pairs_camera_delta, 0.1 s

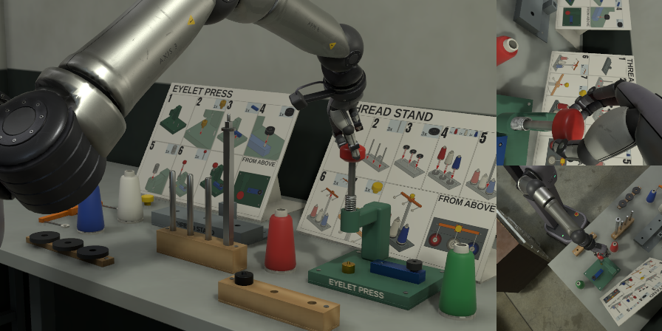R 170 -26 1270, 33 92 22, -10 -20 97, 33, tips 13 15 105, 20 62 105, 5 60 105, -8 37 46. Base. Camera 461, 1 -98 -20

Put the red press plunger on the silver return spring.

position x=+0 y=+21 z=+4 grip=-15 thumb thumb_x=+1 thumb_y=+23 thumb_z=-6 index index_x=-2 index_y=-11 index_z=-2 middle middle_x=+0 middle_y=-11 middle_z=-4 ring ring_x=+0 ring_y=+0 ring_z=+0 | base forward=+0 left=+0 turn_left=+0.0
